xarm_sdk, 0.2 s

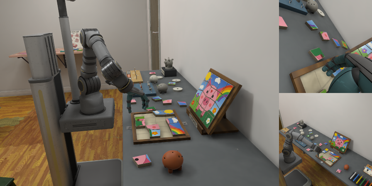R 300 -297 48, -1 0 -100, 91 41 -1, 56, tips 13 5 105, 20 74 105, 5 73 105. Base. Camera 259 -1147 420, 6 94 -33, 100 -8 -5
arm.set_servo_cartesian([300.0, -296.6, 48.0, -179.7, -0.2, 114.1])
arm.set_gripper_position(588)
arm.move_thumb(12.7, 5.0, 104.5)
arm.move_index(19.9, 73.5, 105.4)
arm.move_middle(5.5, 73.3, 105.0)
base.move(0.0, 0.0, 0.0)

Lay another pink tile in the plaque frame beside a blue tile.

arm.set_servo_cartesian([292.8, -226.7, 47.8, -179.6, -0.7, 136.0])
arm.set_gripper_position(590)
arm.move_thumb(12.8, 4.4, 104.5)
arm.move_index(19.9, 73.9, 105.3)
arm.move_middle(5.5, 73.5, 105.0)
base.move(-0.1, 0.1, 0.0)
